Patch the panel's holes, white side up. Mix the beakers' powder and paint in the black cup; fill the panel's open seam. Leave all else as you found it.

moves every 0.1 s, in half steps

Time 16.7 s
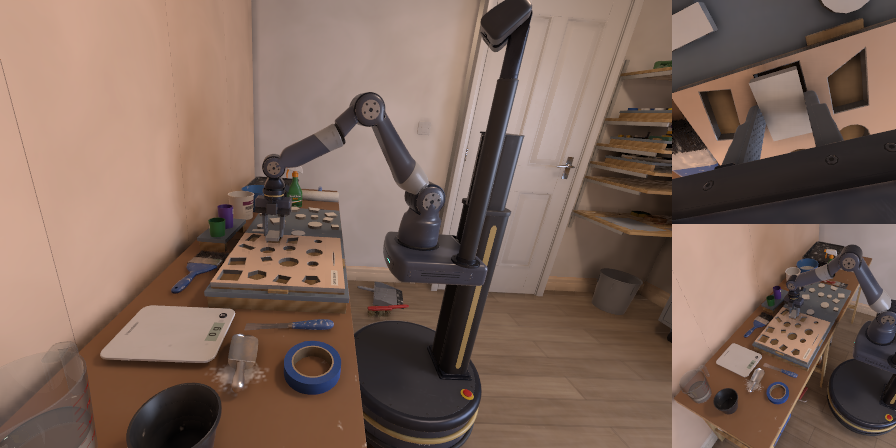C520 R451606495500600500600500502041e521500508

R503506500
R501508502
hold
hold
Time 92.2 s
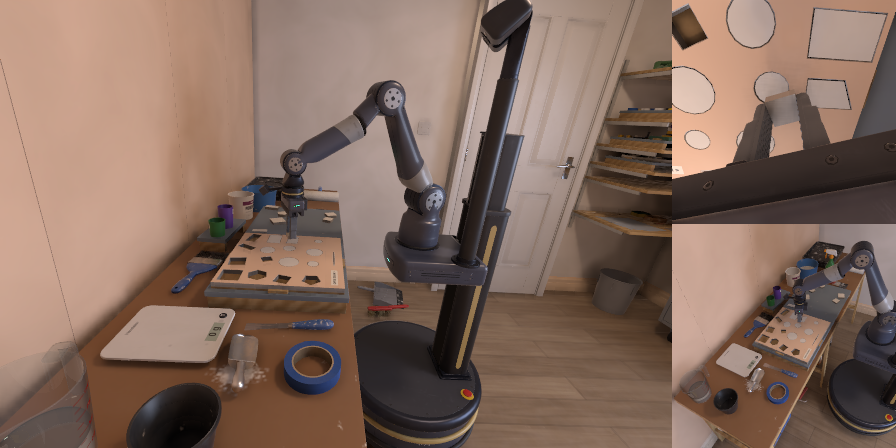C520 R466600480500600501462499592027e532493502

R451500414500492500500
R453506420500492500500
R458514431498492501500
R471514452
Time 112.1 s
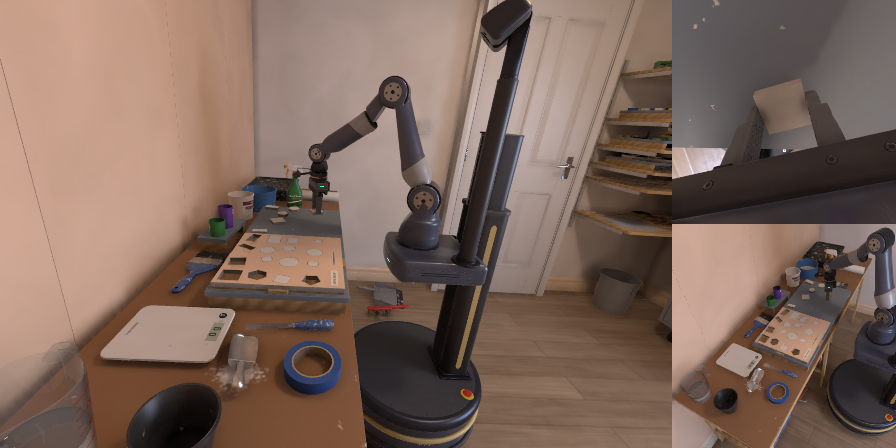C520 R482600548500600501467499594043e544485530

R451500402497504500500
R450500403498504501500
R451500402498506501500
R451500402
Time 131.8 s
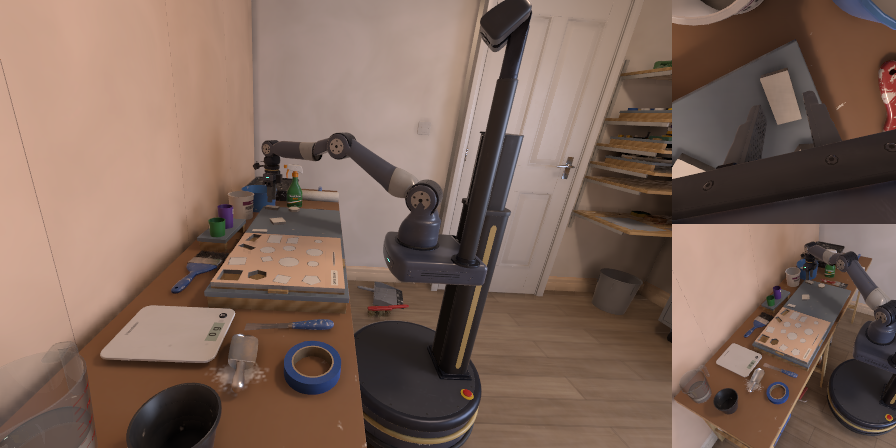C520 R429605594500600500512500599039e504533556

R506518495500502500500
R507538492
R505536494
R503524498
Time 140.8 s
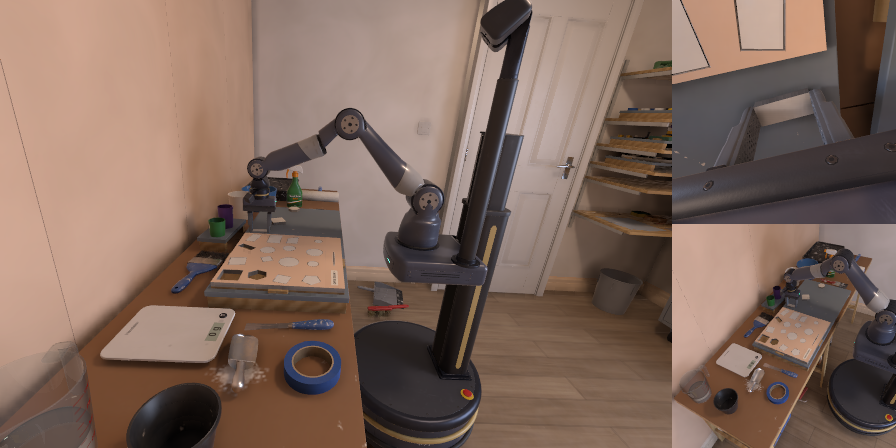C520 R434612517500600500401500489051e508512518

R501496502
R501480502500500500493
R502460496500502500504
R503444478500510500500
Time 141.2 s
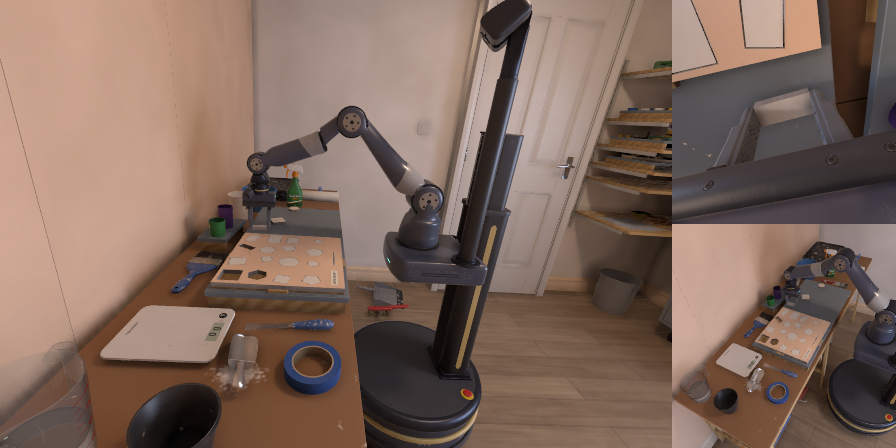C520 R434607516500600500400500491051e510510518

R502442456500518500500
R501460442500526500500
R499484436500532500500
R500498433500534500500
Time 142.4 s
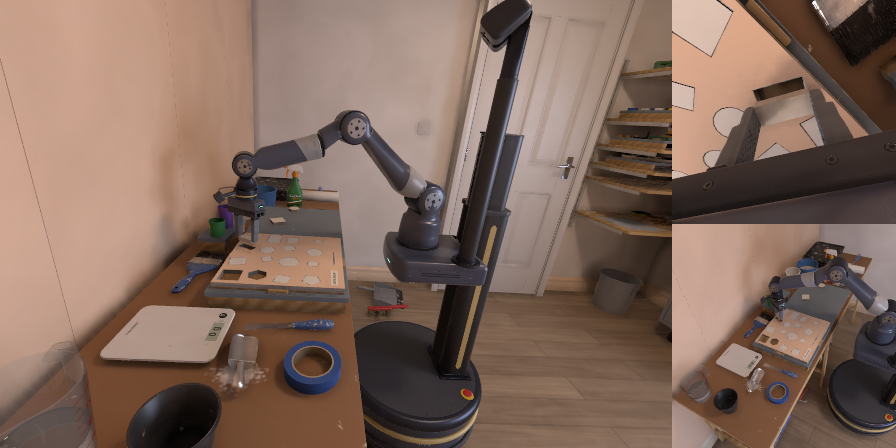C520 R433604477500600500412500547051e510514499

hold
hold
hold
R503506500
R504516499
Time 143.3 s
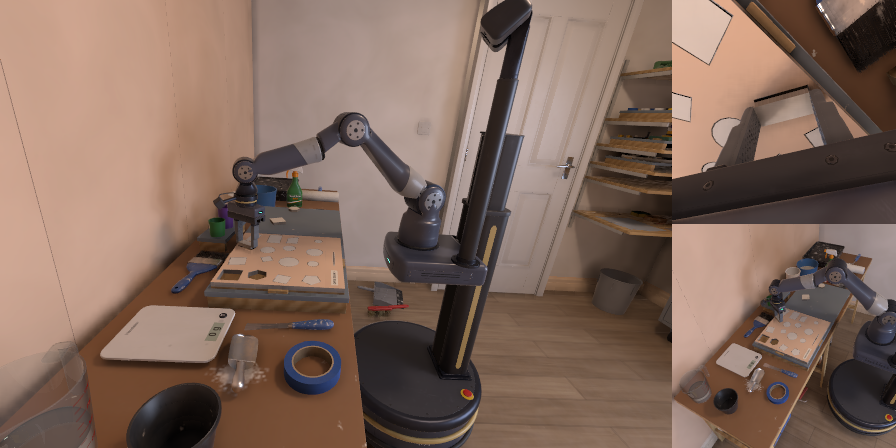C520 R434608476500600500412500548051e509515498

R501508502
R502506503
R501504502
R501500502
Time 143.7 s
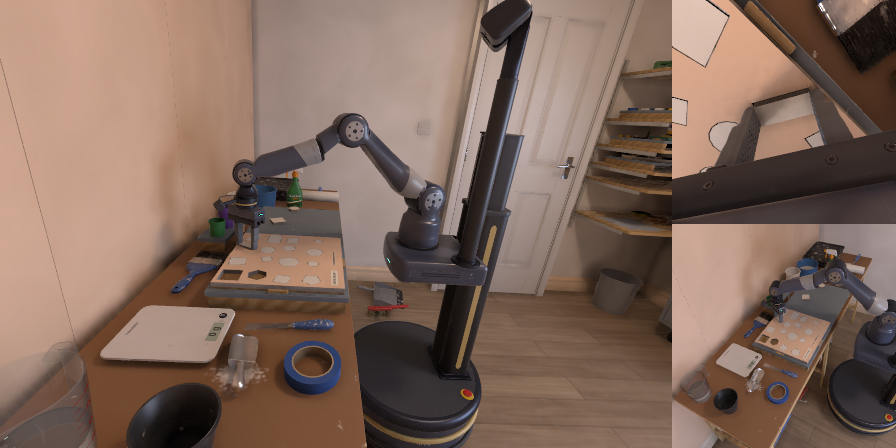C520 R434609477500600500412500548051e508516498

hold
hold
R503498500500500500510
R501498502500500500506
R501498502
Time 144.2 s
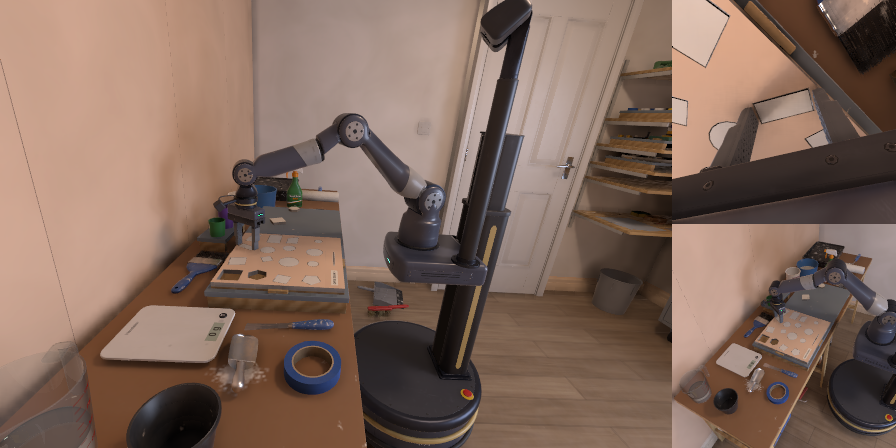C520 R434609477500600500412500548057e508516498

hold
R503496500
R501486502
R502476503
R504468512500504500500
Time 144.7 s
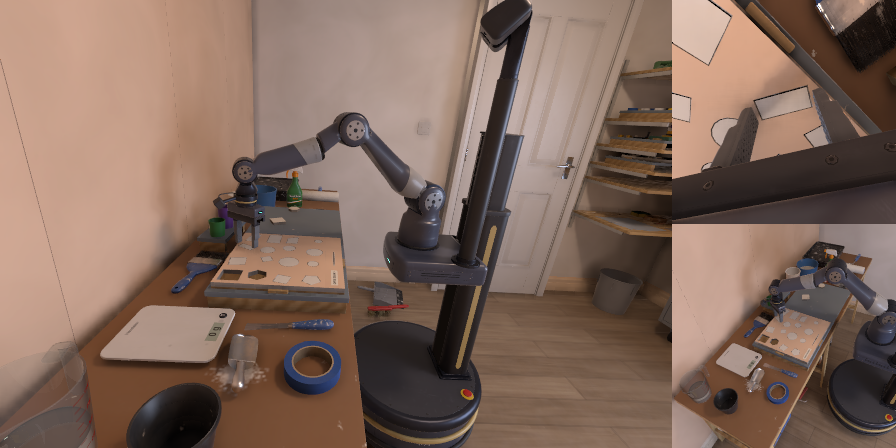C520 R434607477500600500412500548057e509515498

R506468525500508500504
R510474553500514500500
R513484580500520500500
R516492598500524500500
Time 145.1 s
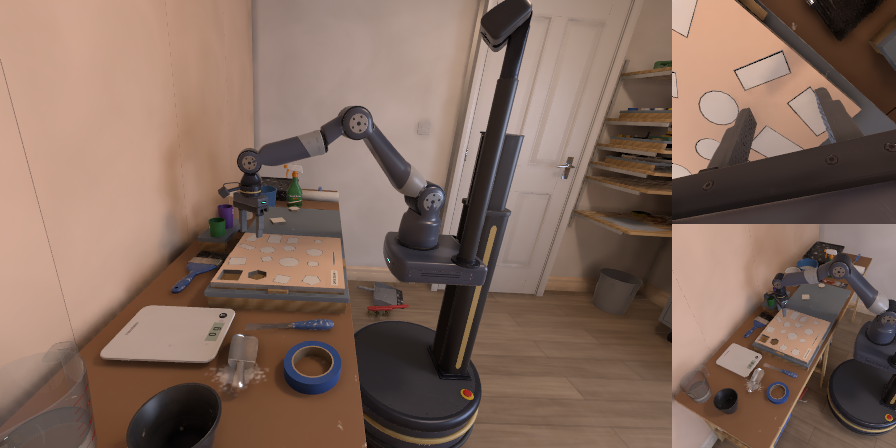C520 R435602487500600500418500557061e512509504

R517496602500524500500
R517498602500522500500
R516498605500524500500
R518498604500524500500
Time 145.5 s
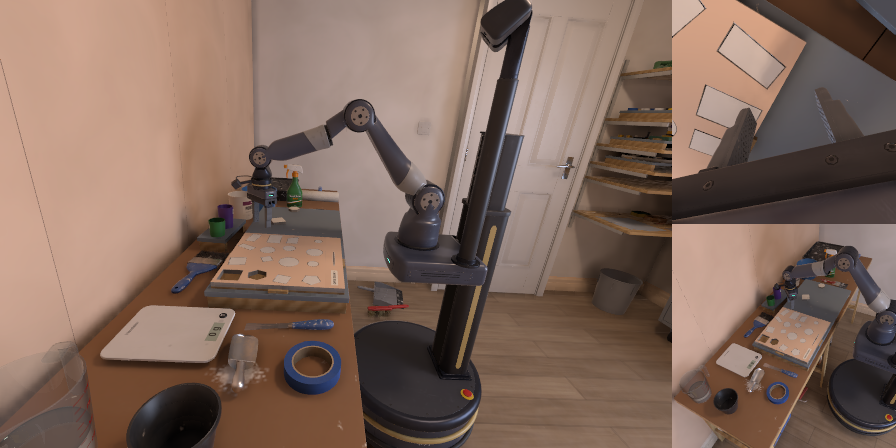C520 R439601510500600500429500571061e515505515

R517498602500522500500
R517498602500522500500
R517500600502522499500
R517504600502522499500
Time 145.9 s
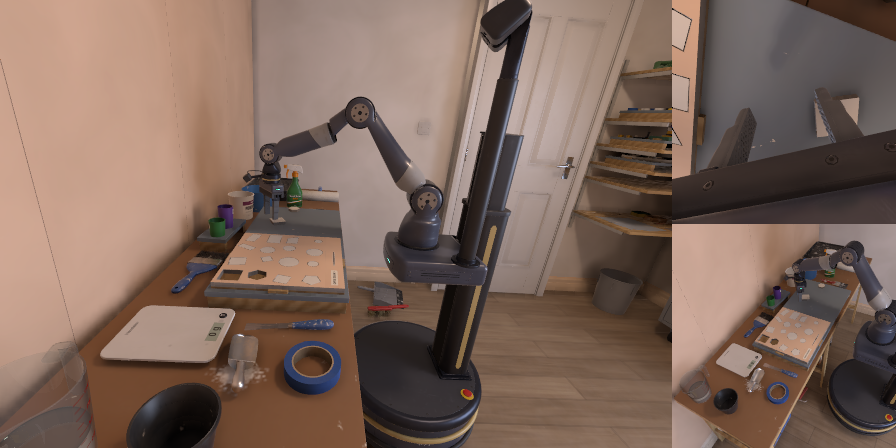C520 R442601532500600500443500582061e517503525

R516510595501520502500
R511514572501514502500
R508514544500508500500
R504508519500504500500
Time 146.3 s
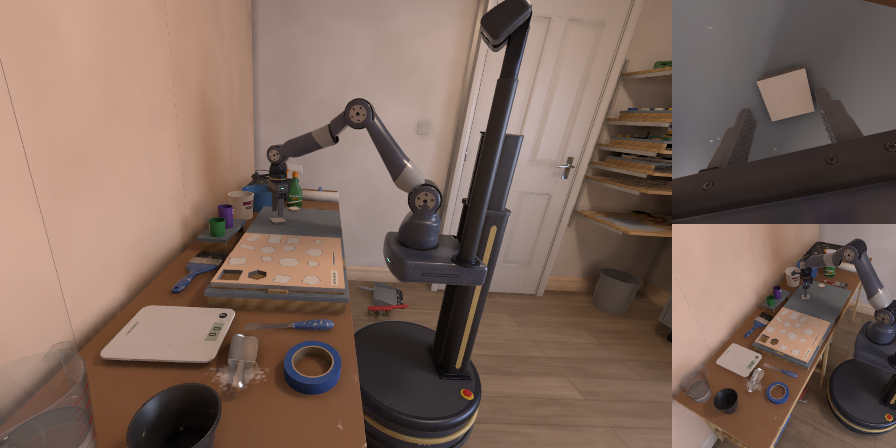C520 R445604548500600500452500588061e517504532

hold
hold
hold
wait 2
R502498499
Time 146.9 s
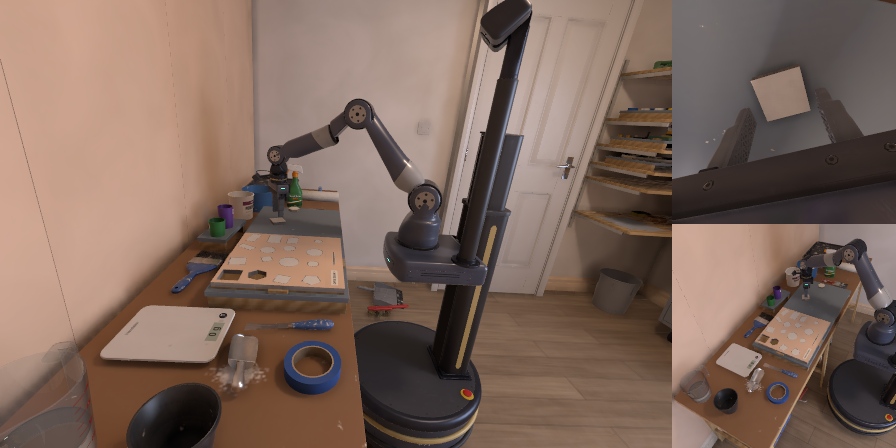C520 R445605549500600500453500588061e517504533

hold
hold
hold
R502520499
R500538497
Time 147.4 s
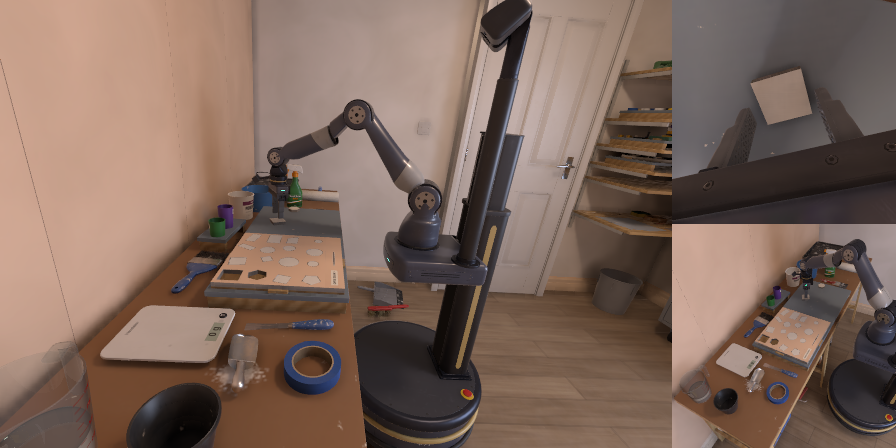C520 R445608549500600500453500588061e516504533

R502536499
R503522500
R503512500
hold
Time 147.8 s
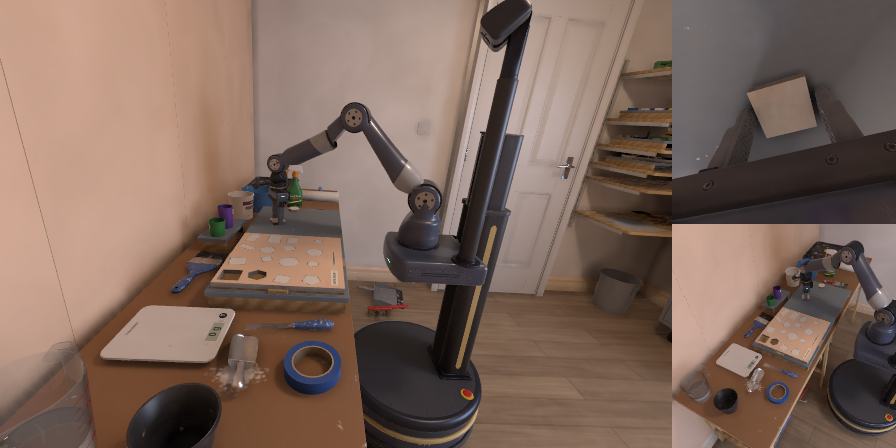C520 R445613549500600500453500588061e514507533

hold
R500498500500500500484
hold
R503498500
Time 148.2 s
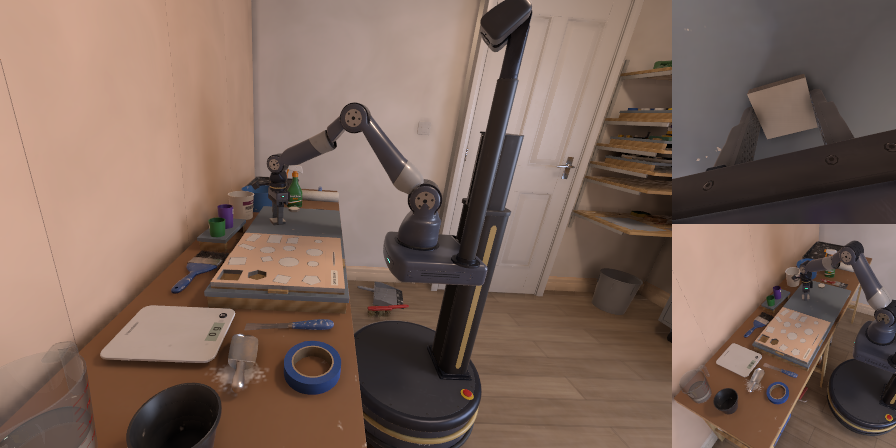C520 R445613548500600500453500588051e514507533

hold
R503494500
R500480500500500500493
R502462496500502500504
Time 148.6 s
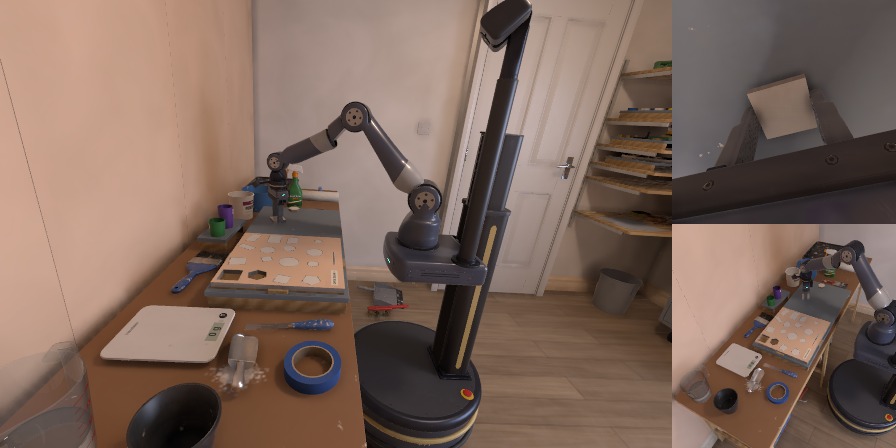C520 R445610548500600500453500588051e515506533

R500446473500504500500
R499440446500508500500
R496458418500512500500
R494484402500512500500
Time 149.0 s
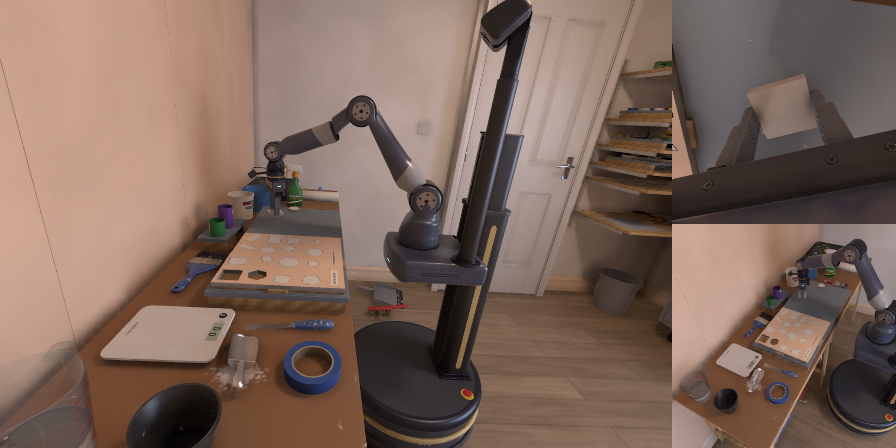C520 R444600535500600500459500591051e518502527

R491498392500512500500
R493500390500512500500
R494500392500512500500
R493498393497510500500
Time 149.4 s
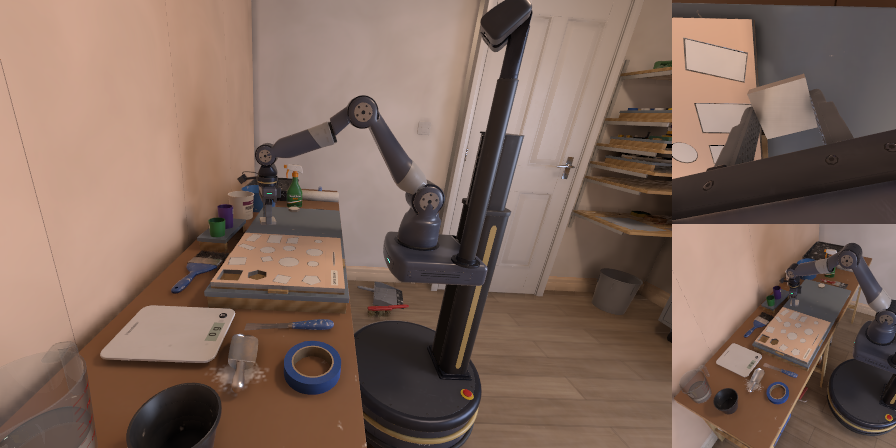C520 R442600511500600501468499595051e517502516

R493498393497510500500
R494498392498512501500
R494498392500512500500
R493498393500512500500
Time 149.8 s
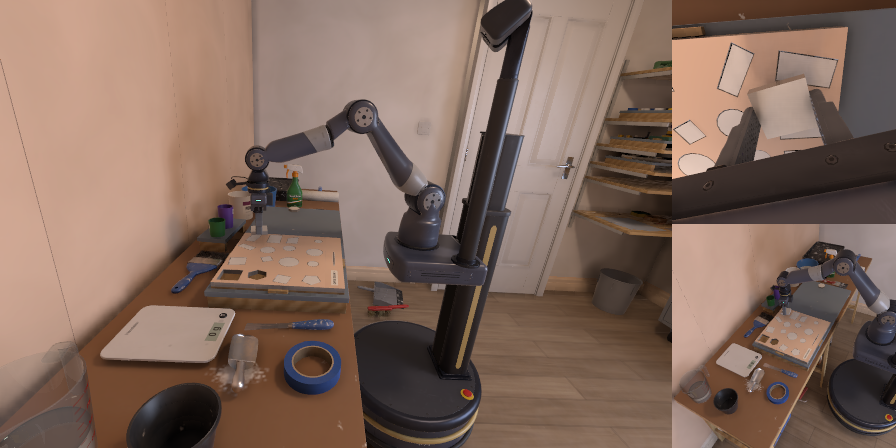C520 R440600487500600501476499597051e515506505

R491498394498512501500
R493498393498512501500
R494500395498510501500
R494498395498510501500
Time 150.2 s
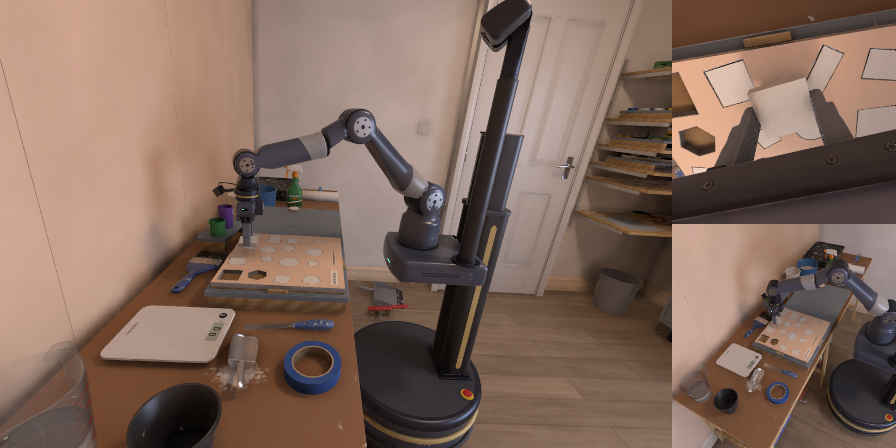C520 R437600463500600500485500599051e513512493

R494498392500512500500
R494500395500512500500
R494506402497512500500
R494510412497510500500
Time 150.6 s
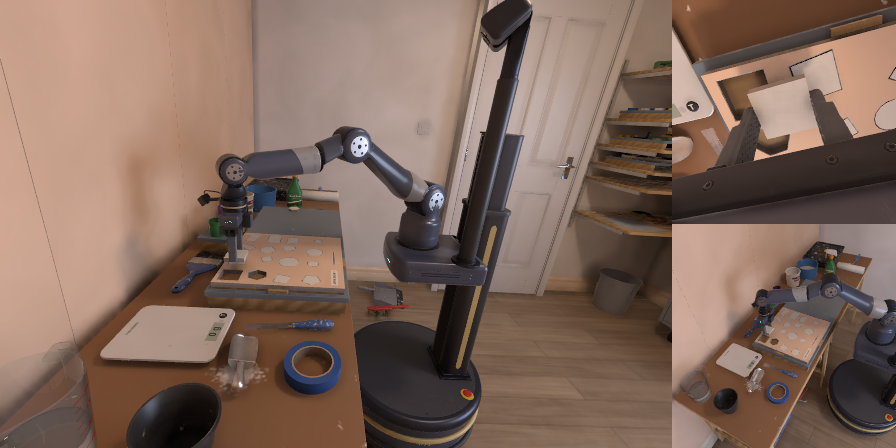C520 R436601440500600500494500600051e509525481

R495514436498508501500
R497512462
R499504486500502500500
hold
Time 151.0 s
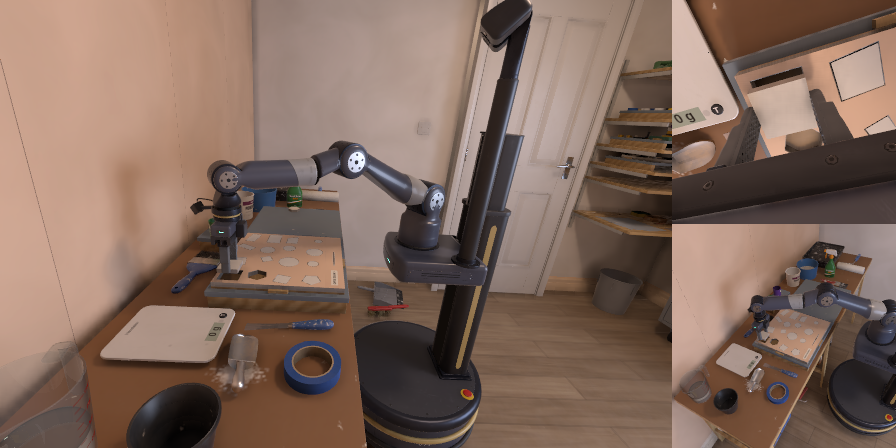C520 R435604432500600501497500600051e507535475

R501498502
hold
R501500502
R501508502
R501516502
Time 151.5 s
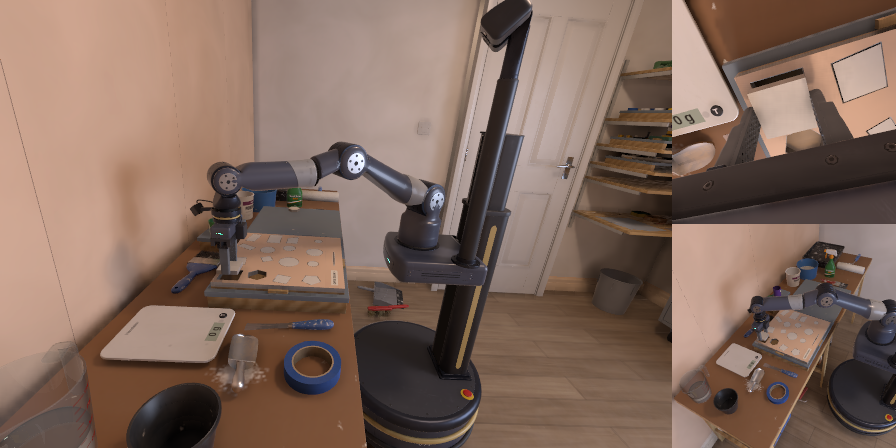C520 R435605432500600501497500600051e507535475

R501516502
R501510502
R502506503
R502506503
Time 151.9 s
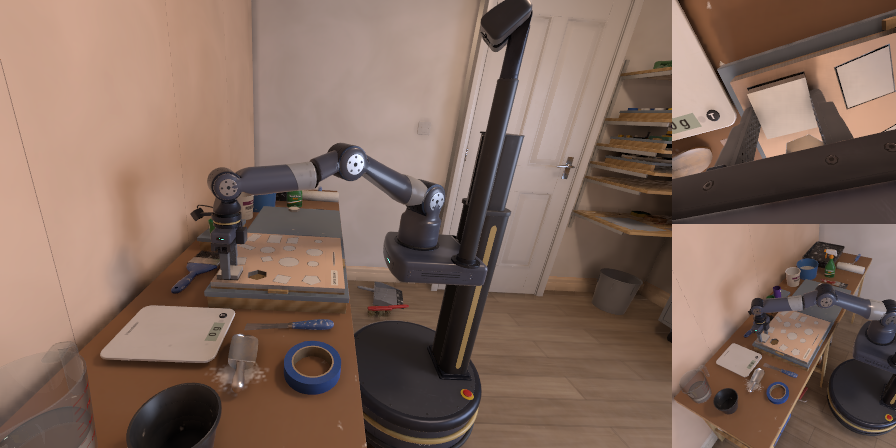C520 R435608432500600501497499600051e507536475

R501506502498502501500
R501506502
R501502502500500500500
hold
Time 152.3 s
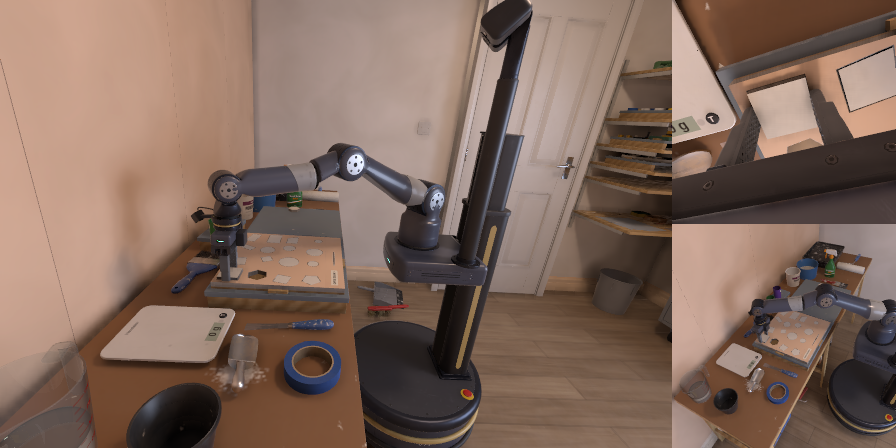C520 R435609432500600500498500600051e507536475

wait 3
R502498503
R504498505
hold
hold
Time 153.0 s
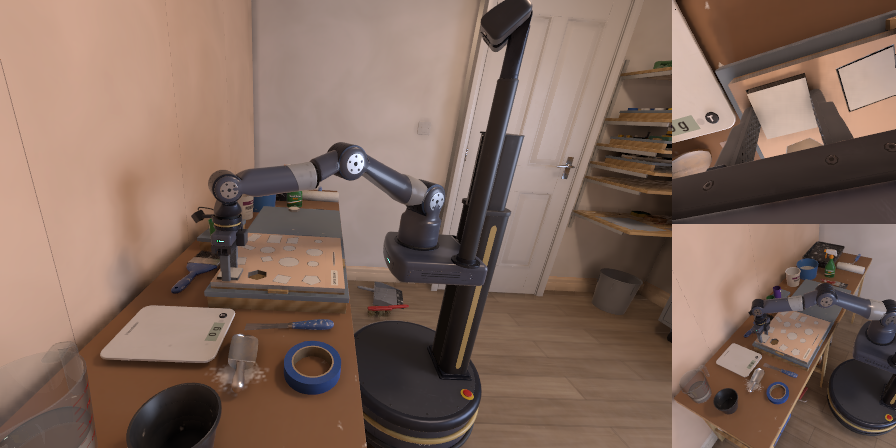C520 R435609432500600500498500600051e507536475

hold
R502498503500500500510
R502498503500500500506
hold
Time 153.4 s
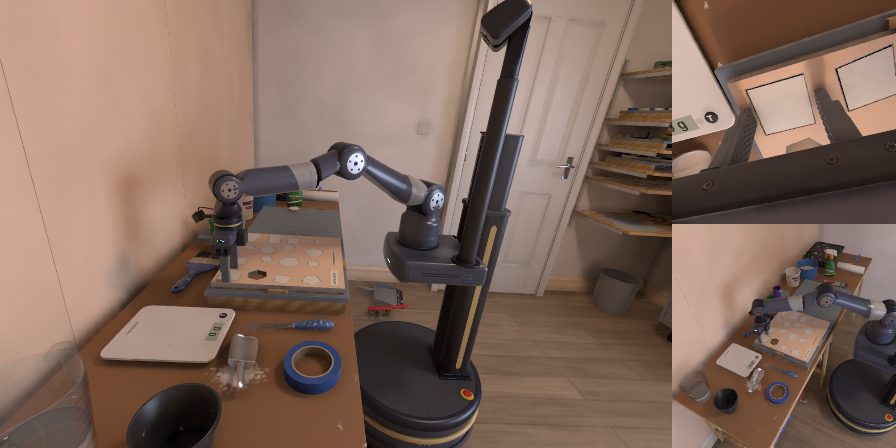C520 R435609432500600500498500600057e507535475

hold
R501492502
R501480502
R503470508
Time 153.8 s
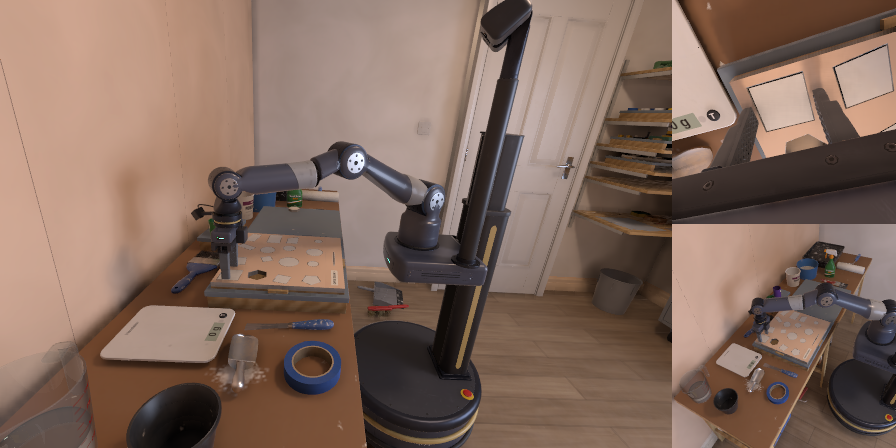C520 R435607432500600500498500600057e507535475

R504466519500498500500
R506468545500498500497
R511478574500498500500
R515488596500498500500
